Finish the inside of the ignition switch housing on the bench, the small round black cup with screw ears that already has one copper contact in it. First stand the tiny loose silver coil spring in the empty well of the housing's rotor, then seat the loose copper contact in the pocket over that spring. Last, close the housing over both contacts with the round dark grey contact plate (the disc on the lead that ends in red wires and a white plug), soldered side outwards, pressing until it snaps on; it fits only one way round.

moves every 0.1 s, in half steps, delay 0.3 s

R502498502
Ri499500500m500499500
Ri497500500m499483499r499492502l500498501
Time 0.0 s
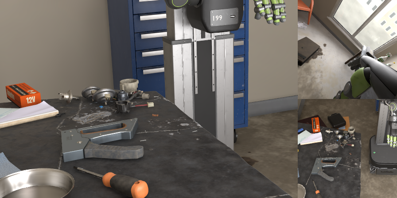C517 R575548566500600500532500405083t516498613i525600610m507602614r489602610l471598591e500493633

Ri495500500m499459487r498467499l501481506
Ri494500499m500453466r499447479l502457498
Ri495500499m500469463r500456457l503451476
Rm501488471r501479457l503468463
Rm501497489r501498474l501490471
Rm500498495r501501491
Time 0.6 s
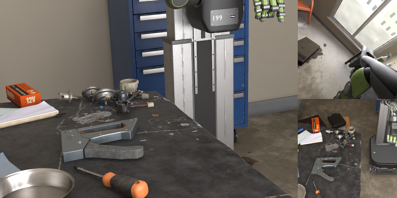C517 R575548566500600500532500405066t516498613i520600609m505562601r487567608l471576597e500493633

Rm500500497r500500497l500500495
R500500502
R500510502e500510500
R500526502e500528500
R502544502e500542500
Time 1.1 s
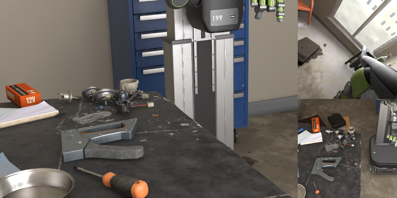C517 R575548566500600500532500405060t516498613i517600609m506550571r488546564l474544559e500493633

R502554502e500546500
R502554502e500546500
R502548502e500546500
R502544502e500546500
R502538502e498546500
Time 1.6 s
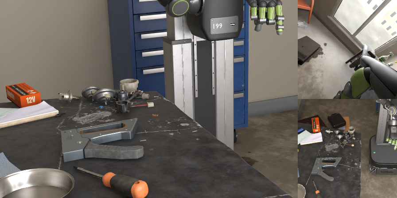C517 R575557566500600500532500405061t516498613i517600609m506550571r488546564l474544558e500500632

R500526502e498540502
hold
hold
hold
R502500502
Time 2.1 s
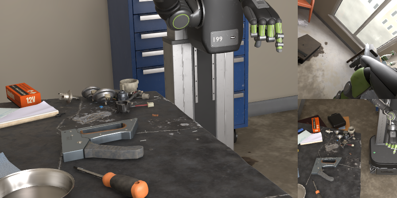C517 R575567566500600500532500405061t516498613i517600609m506550571r488546564l474544558e500511632

hold
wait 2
R459508494500502500500t500505500i499492500
R417516486t500509498i501484491
R390522482500504500500t500512493i502483488e420534518
R392522482t501512489i502489490e424544517
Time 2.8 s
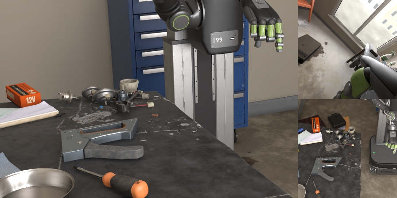C517 R575566566500600500532500405061t516498613i517600609m506550571r488546564l474544558e500512633

R394524481500504502500t502512486i501491496e419564512
R396522483500504502500t502511490i501491499e420586508
R394522481500504502500t501510494i501489499e425598509
R392522480500504502500t501510498i501495500e435604514
R392522480500506502500t500511499i501495500e448598518
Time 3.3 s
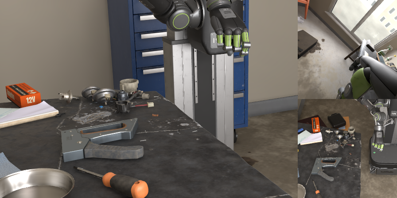C517 R551571561501600500529500404033t517515603i519579598m506550571r488546564l474544558e482521636

R392522482
R403520484500504502500t500500499i500496499r500500499
R417518486t501505496i502490495m500500498r500500498l500500499
R427514487500504502500t500499500i500501500m500499500r500501500l500500501
R435512487t500502501m500500501r500500501l500500501
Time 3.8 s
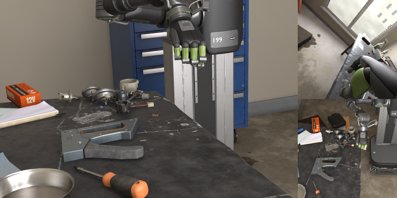C517 R524577556500600500526500403012t518531598i521568598m506550571r488546564l474544558e467545640

R463506493i499505502m500500501r500500501
R486502498
hold
hold
hold
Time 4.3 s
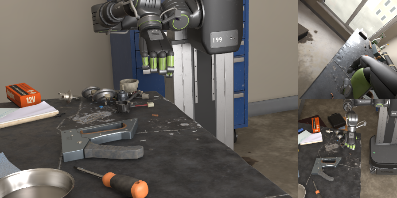C517 R506581553500600500524500403010t519533597i521567597m506550571r488546564l474544558e464554644

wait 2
R504498501
hold
R504498501
R502498502
hold
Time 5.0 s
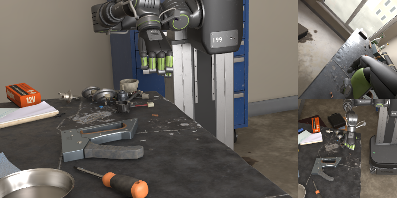C517 R506581553500600500524500403009t519533597i521567597m506550571r488546564l474544558e464554644

hold
R488500504500512510500
R475502506499522522500
R467502509500528530500
R467502509501528532500
R467504507503528532500
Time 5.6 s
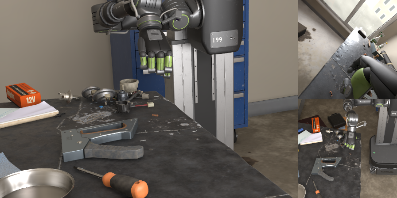C517 R504581553495600500519501402009t519533597i521567597m506550571r488546564l474544558e464554644

R467504507503528532500
R467504507503528532500
R467504507501526532500e512482484
R467504507503526532500e513484482
R467504507502526530500
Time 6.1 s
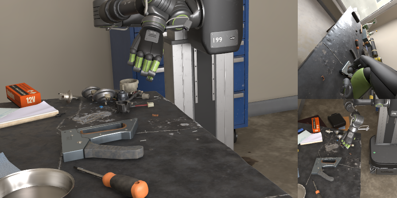C517 R495582555470595506494504400009t519533597i521567597m506550571r488546564l474544558e465550642

R469502507500526528500
R473502506500522526500
R484500504500514516500
hold
R500500502
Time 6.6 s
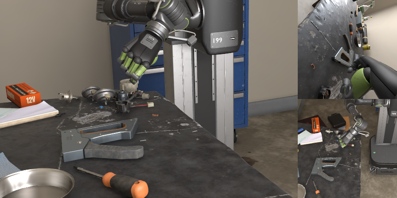C517 R486583557449585516471501404009t519533597i521567597m506550571r488546564l474544558e469545638

hold
hold
hold
R482500501495510491500
R462502502487520480500
R448504504482524472500
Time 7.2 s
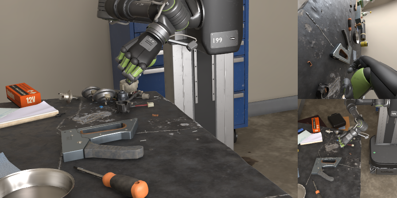C517 R484584557446582519467500406009t519533597i521567597m506550571r488546564l474544558e470544636

R448504506482524472500
R450504505482524472500
R452502503482524472500
R452504503482524472500
R452504503482524474500
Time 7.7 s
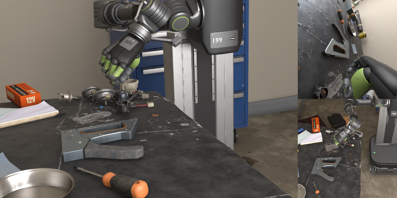C517 R475585557465592516451497413009t519533597i521567597m506550571r488546564l474544558e466551641

R454504505482524476500
R460504504485520480500
R466504503487518482500e496520515
R472502502489514483500e496512515
R484500502493508491500
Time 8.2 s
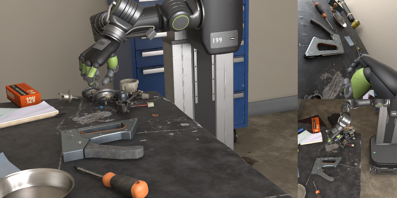C517 R463587558490599506434498425009t519533597i521567597m506550571r488546564l474544558e462561648

R494500503497504496500
R500498502
hold
hold
R500508488500516500500
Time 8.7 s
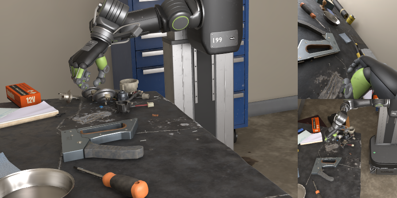C517 R458587558500600500427500431009t519533597i521567597m506550571r488546564l474544558e462565651

R500518476500532498500
R501524469500540498500
R500522470502542498500
R500522472502540498500
R502522471500540498500
R500522470500540498500
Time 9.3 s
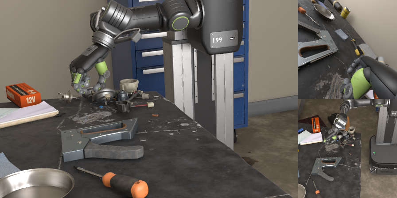C517 R458590555501600500419501442009t519533597i521567597m506550571r488546564l474544558e463558646

R500520470500540498500
R500518474500536498500
R503516477500530498500
R501514482500526498500
R502512484500522500500
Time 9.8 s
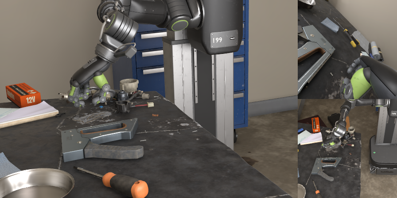C517 R458597547504600501403504477009t519533597i521567597m506550571r488546564l474544558e473544632

R501506492500514500500
R502500498
hold
hold
hold
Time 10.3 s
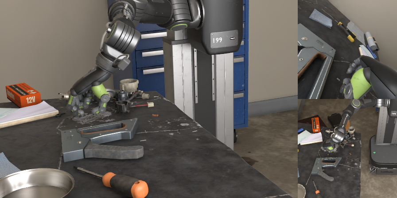C517 R458600542505600500400505498009t519533597i521567597m506550571r488546564l474544558e484544622

hold
hold
hold
R501496504
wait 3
R500510502t500503500i500497500
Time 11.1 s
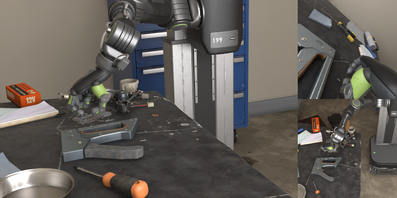C517 R458600542505600500400505499009t519533597i521567597m506550571r488546564l474544558e484544622

R500520502500498500500t500502499i500498499l500500499
R500524502t501507497i501494498m500500498r500500498l500500498
R502518502500498500500t500499500i500499500m500500499r500500499l500500499
Rt501505498i501495499m500500499r500500499
Rt499498502i499502501m500500501r500500501l500500501
R500498502t499500501
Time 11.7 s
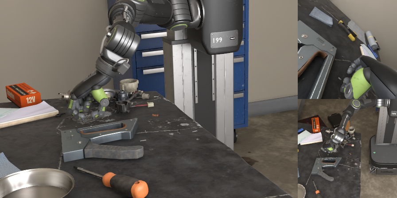C517 R458604542505600500400505498005t519536596i521565596m506550570r488546563l474544558e484545622

hold
Ri500501500
Rt505499501
hold
hold
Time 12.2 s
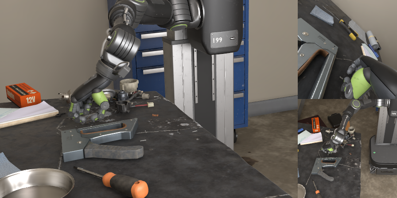C517 R458605542505600500400505498004t519537597i521564597m506550570r488546563l474544558e484545622

hold
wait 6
R500506502
R500512502
R502512502
R502508502
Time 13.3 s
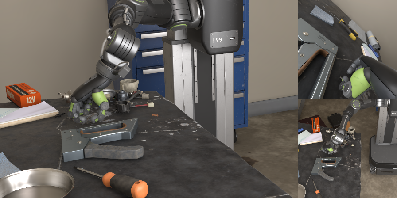C517 R458605542505600500400505498005t523536598i521565597m506550570r488546563l474544558e484545622

R502504502
R500502502
R500502502
hold
hold
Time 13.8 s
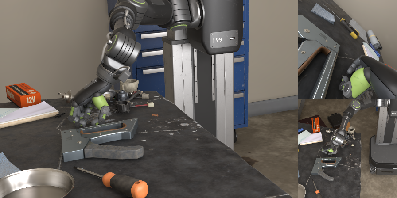C517 R458608542505600500400505498005t523536598i521565597m506550570r488546563l474544558e484546621

hold
Rt499500500
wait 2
Ri501498501
hold
Ri501498501
Rt501500500i501497501
hold
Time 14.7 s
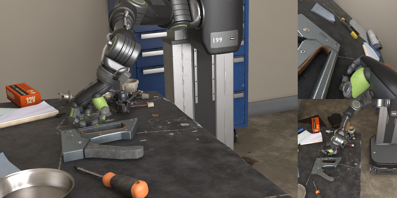C517 R458608542505600500400505498005t523536598i522564597m506550570r488546563l474544558e484546621

Ri501497501
hold
Ri501497500
hold
Ri500497500
Ri500497500
hold
Ri500497500
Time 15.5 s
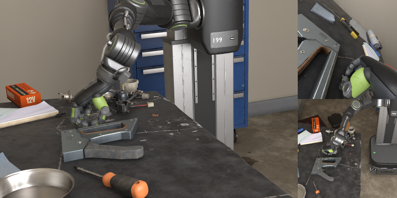C517 R458608542505600500400505498002t524536598i524558598m506550570r488546563l474544558e484546621

Ri500497500
hold
Ri500497500
hold
Ri500497500
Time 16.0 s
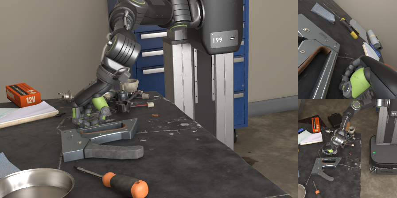C517 R458608542505600500400505498000t524536598i524554598m506550570r488546563l474544558e484546621

hold
Ri500497500
Rt499500500i499497500
hold
hold
Ri500497500
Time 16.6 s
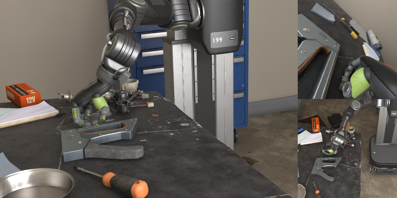C517 R458608542505600500400505498000t524536598i524550599m506550570r488546563l474544558e484546621

hold
hold
Ri500497499
hold
hold
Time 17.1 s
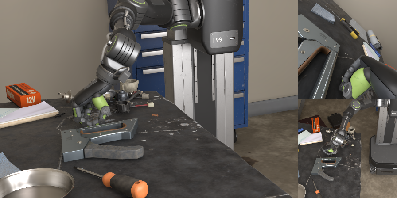C517 R458608542505600500400505498000t523534598i523547600m506550570r488546563l474544558e484546621

Rt501502499i500497499
hold
hold
R502498500i500496498
R502496500i500496497
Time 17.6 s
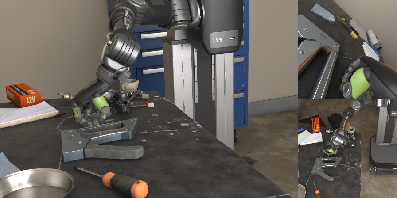C517 R458608542505600500400505498000t523534599i523546600m506550570r488546563l474544558e484546621

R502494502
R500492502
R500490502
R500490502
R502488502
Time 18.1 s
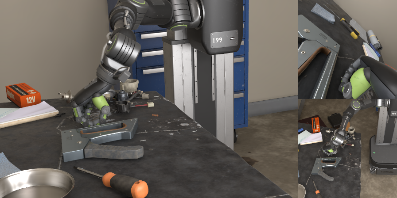C517 R458608542505600500400505498000t523533599i523545600m506550570r488546563l474544558e484546621

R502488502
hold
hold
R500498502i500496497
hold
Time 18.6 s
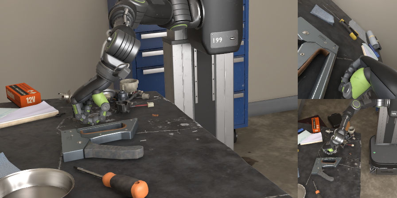C517 R458606542505600500400505498000t523533599i523545600m506550570r488546563l474544558e484545621

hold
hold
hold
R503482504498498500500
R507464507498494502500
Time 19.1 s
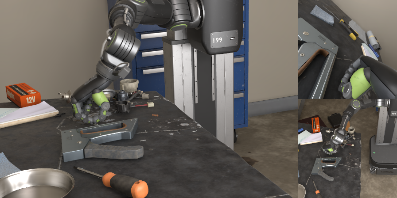C517 R458605542505600500400505498000t523532599i523544599m506550570r488546563l474544558e484545621

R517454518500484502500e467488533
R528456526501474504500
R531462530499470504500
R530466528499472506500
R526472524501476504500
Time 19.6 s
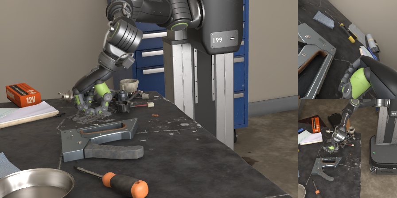C517 R459600543504600500400504493000t523532599i523544599m506550570r488546563l474544558e481543625

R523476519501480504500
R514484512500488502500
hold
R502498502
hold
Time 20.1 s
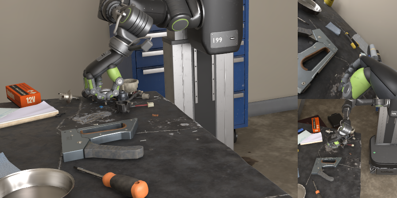C517 R466592549500600500405500470000t523532599i523544599m506550570r488546563l474544558e471544635

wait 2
R495504497500484500500t497505498i499514498
R489508494500468498500t497503498i499521499
R485512492502458498500t496503499i498519500
R485512492502458498500i498510499
R486514490502458500500i499503499
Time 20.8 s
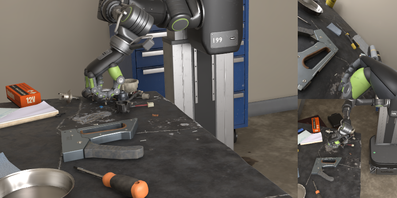C517 R466592549500600500406500466000t523533599i523547599m506550570r488546563l474544558e470545636

R486512490500460500500
R486512490500460500500
R486512490500460498500
R488512490500458498500
R489512492500458498500
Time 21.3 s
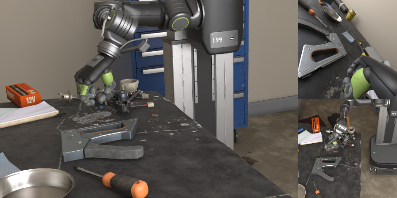C517 R462595547501600502424502435005t519536598i521565597m506550570r488546563l474544558e466552641

R491512493502458498500
R493510493502460500500
R497510494502460500500
R502508498500460500500
R502508500500462500500
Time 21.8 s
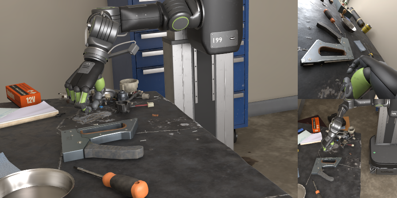C517 R459598544501600503449503414005t519536598i521565597m506550570r488546563l474544558e464556644

R502506500500468500500
R502504500502474500500
R504502499502478500500
R502502500500484500500
R502502500500490500500
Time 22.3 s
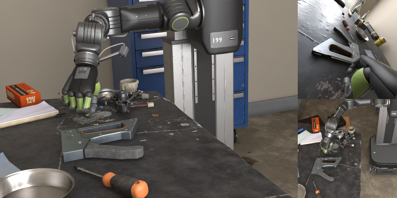C517 R459601543501600504481504402005t519536598i521565597m506550570r488546563l474544558e464557644

R502500502
hold
hold
hold
Rt504499500
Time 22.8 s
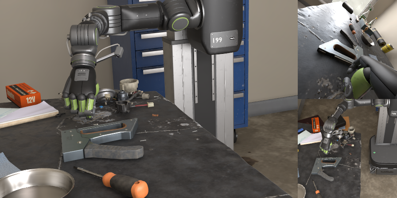C517 R459602543500600505496505400005t519536598i521565597m506550570r488546563l474544558e464555643

hold
hold
hold
Rt501500500
hold
hold
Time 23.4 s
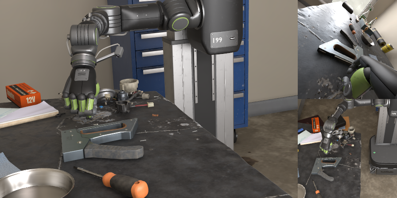C517 R459602543500600505496505400005t523535598i521565597m506550570r488546563l474544558e464555643

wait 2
R502510502500498500500
R502520500500496500500
R502524500
R502518500498496500500
R502512502
R502508502500498500500
R502504502
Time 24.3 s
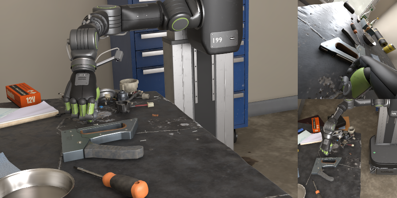C517 R459605543500600505497505400005t523535598i521565597m506550570r488546563l474544558e464555643

R502504502
hold
R502502502
hold
hold
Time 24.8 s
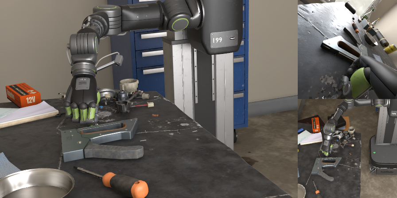C517 R459608543500600505499505400005t523535598i521565597m506550570r488546563l474544558e465555643

Rt499500500
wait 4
R502500500t501500500
hold
Rt502500500
hold
hold
R502500502
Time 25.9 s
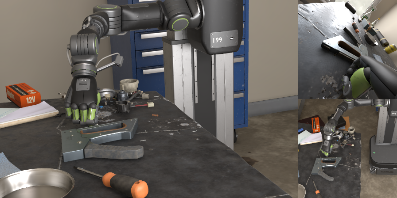C517 R459608542500600505499505400005t524536597i521564597m506550570r488546563l474544558e465555642

hold
Rt498500500
Rt497500500
Rt496501500
R502500502
hold
Rt501500501i501498501
Rt504499501
hold
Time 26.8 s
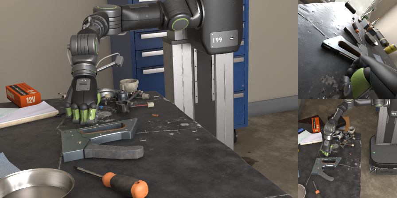C517 R459608543500600505499505400004t521537597i521564597m506550570r488546563l474544558e465555643

Rt505499500i501497501
hold
Rt501500500i501497501
Rt498500500
Rt497500500i501497500
hold
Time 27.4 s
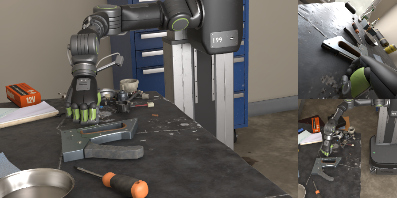C517 R459608542500600505499505400003t526536597i523561598m506550570r488546563l474544558e465555643

Ri501497500
Rt499500500i500497500
hold
Rt498500500i500497500
hold
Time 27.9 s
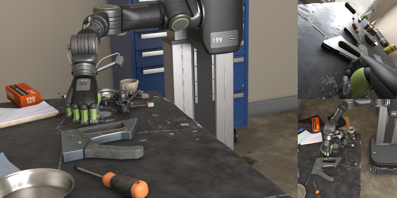C517 R459608542500600505499505400001t524536597i524557598m506550570r488546563l474544558e465555643

Ri500497500
Rt500499500i500497500
Rt502499501
Ri500497500
hold
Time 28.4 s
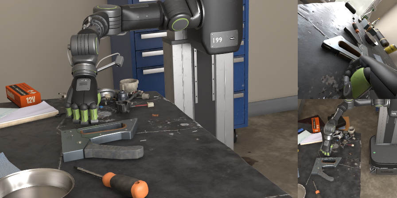C517 R459608543500600505499505400000t522537597i524553597m506550570r488546563l474544558e465555643

hold
Rt500501500i499498500
hold
Rt499501500i499498500
Ri499498500
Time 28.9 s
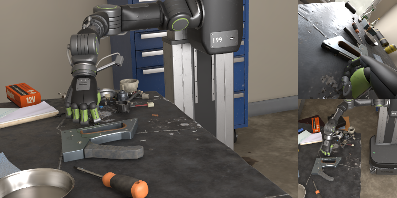C517 R459608543500600505499505400000t523535598i525550598m506550570r488546563l474544558e465555643

Ri499498500
Ri499497500
Rt501501500
hold
Ri500497500
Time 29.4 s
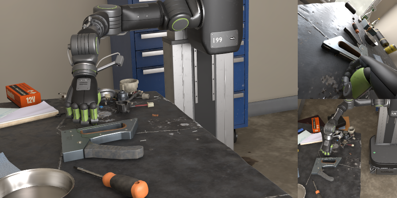C517 R460608542500600505499505400000t523535598i523549599m506550570r488546563l474544558e465555642

Rt502501500
hold
Rt501502499i500497499
hold
Rt498502499
